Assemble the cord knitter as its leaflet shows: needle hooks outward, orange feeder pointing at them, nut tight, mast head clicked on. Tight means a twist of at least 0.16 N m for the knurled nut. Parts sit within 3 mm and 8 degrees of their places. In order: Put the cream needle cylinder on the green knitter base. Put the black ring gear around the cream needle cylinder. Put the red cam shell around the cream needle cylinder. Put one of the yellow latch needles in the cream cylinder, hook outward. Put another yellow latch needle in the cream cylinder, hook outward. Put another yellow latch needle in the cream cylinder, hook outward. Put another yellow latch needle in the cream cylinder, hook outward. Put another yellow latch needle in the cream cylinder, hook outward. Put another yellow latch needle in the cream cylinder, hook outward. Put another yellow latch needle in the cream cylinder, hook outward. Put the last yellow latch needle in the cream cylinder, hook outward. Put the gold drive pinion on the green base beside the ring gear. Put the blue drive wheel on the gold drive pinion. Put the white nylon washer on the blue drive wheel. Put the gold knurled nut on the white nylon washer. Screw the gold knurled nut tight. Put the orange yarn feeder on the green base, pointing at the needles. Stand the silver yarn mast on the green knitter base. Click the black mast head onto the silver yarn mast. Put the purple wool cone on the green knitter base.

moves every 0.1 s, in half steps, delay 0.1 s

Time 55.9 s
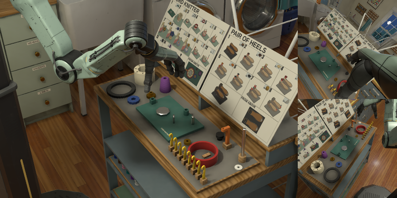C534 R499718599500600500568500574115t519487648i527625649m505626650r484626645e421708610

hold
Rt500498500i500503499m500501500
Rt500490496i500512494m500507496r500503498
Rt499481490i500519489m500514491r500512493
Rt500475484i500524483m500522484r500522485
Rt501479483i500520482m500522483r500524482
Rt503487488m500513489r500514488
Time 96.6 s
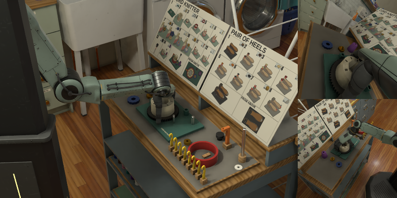C534 R499787652500600506518494598115t520476641i527636642m505637643r483637639e419715590

R498444501
R499444498
R500454500
R500468500
hold
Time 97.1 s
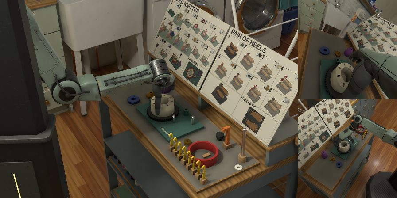C534 R499774652500600506518494598115t520476641i527636643m506637643r483637639e417716590

hold
hold
hold
R510492481500514500500t500502501i500497502m500497502r501498502
R521484459500532500500t500504502i500495503m500495503r501496503
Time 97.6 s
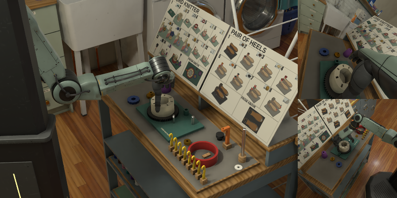C534 R500772651500600506522494597115t520476641i527636643m506636644r483637639e417716589

R533480438498550501500t500503502i500495503m500495503r500496503
R539478420498566501500t500503502i500496503m500496503r500495503
R545478410497574499500t500502502
R548484407496576500500t500503502
R550492406496578502500t500501500i500498500m500499500
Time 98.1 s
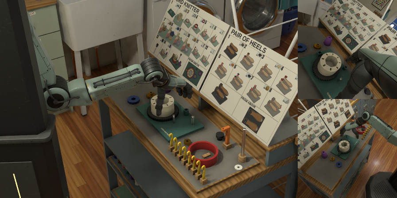C534 R511767629502600504574496567115t520481644i527630647m506630648r484631643e408719584

R551498403496578502500t500502501i500499500
R550506406496576500500
R549512409496576500500
R547520409496574500500
R547526409496574500500
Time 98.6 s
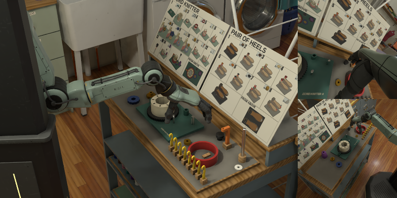C534 R525769603501600501600499500115t519482645i527629647m506630648r484630643e410718583

R547532414496572502500
R543540419496566502500
R532542440497548499500
R516538467497526499500
R504524486497512499500
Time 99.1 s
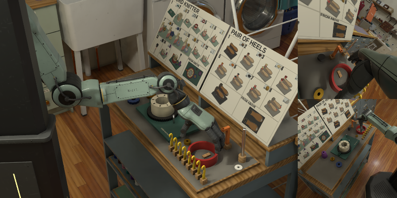C534 R535779585500600501587500451115t519483645i527629647m506630648r484630643e421715584

R501508497
hold
hold
R503522501
R503540501
